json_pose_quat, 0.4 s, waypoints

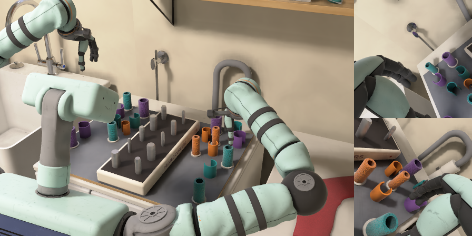R 581 -269 972, 0 0 -100, 94 34 0, 61, tips 13 2 105, 18 75 106, 3 76 105. L 551 160 1149, 0 0 -100, -100 -7 0, 60, tips 13 -3 105, 18 -75 106, 3 -76 105. Base. Camera -369 -474 1591, 81 31 -50, 36 -93 -1
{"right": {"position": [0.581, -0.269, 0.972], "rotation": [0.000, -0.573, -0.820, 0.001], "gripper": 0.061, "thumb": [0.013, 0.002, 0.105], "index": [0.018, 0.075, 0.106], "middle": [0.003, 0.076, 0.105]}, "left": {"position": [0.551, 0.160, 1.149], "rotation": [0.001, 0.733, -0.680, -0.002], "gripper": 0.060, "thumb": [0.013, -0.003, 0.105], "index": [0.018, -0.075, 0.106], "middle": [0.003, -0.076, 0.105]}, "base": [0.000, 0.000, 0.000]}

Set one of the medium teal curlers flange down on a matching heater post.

{"right": {"position": [0.582, -0.270, 0.952], "rotation": [-0.002, -0.573, -0.820, -0.001], "gripper": 0.044, "thumb": [0.013, 0.009, 0.105], "index": [0.018, 0.068, 0.106], "middle": [0.004, 0.068, 0.105]}, "left": {"position": [0.582, 0.132, 1.062], "rotation": [-0.004, 0.776, -0.631, 0.001], "gripper": 0.043, "thumb": [0.013, -0.009, 0.105], "index": [0.018, -0.069, 0.106], "middle": [0.004, -0.067, 0.105]}}
